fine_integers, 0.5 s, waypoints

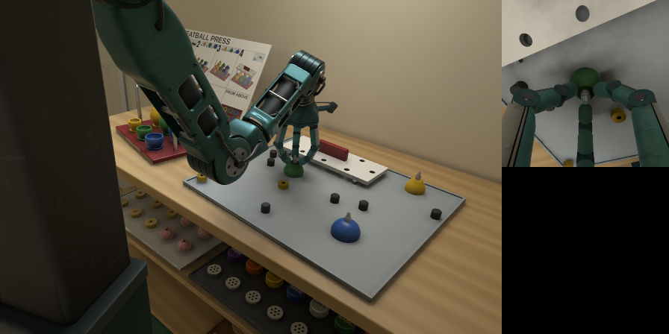R 520 -147 54, 0 0 -100, -97 -23 0, 24, tips 0 -20 152, 18 10 152, -18 10 153. Base. Camera -317 -308 468, 84 28 -47, 33 -94 3
52011,-14654,5422,24601,-19538,-43,2398,0,-2031,15246,1754,1013,15233,-1758,1015,15285,0,0,0

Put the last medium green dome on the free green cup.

52006,-14675,5443,24685,-19417,12,1082,0,-1285,15251,1205,727,15242,-1062,602,15250,-11,2,0
